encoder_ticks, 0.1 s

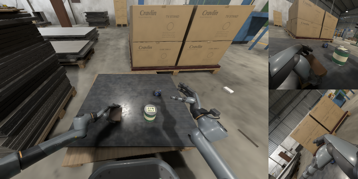R joints -33 32 0 136 -19 -6 137, 481 -274 437, 70 72 3, 72 -70 5, 96, tips 17 -13 122, 29 106 124, 6 107 125, -18 107 121. L joints 18 62 -57 100 -12 15 113, 506 96 200, -9 -78 -62, -94 26 -20, 96, tips 16 0 123, 30 -115 118, 6 -117 119, -19 -116 117. Torso joints 15. Camera 143 -6 778, 73 -6 -68, -8 -100 0
1668,2412,2047,3597,1827,1975,3606,96,17,-13,122,29,106,124,6,107,125,-18,107,121,2250,2758,1395,3189,1915,2219,3334,96,16,0,123,30,-115,118,6,-117,119,-19,-116,117,15

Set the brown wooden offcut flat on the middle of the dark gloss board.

1668,2411,2047,3597,1827,1975,3606,96,17,-13,122,29,106,124,6,107,125,-18,107,121,2253,2756,1393,3187,1915,2218,3335,85,12,-23,121,30,-115,118,6,-117,119,-16,-95,124,15
